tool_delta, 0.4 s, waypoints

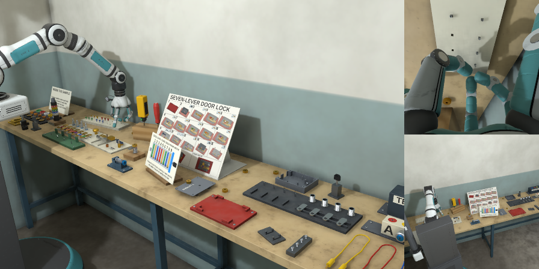R -474 714 2182, 0 100 0, 99 0 11, 8, tips 0 -12 133, 113 -37 129, 8 10 133, -8 10 132, -113 -37 129. Base. Camera 750, -2 35 94, 100 5 0

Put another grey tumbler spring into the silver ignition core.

R506502525500500500499t500500500i500500500m499500499r500501500l500500500 B500500500
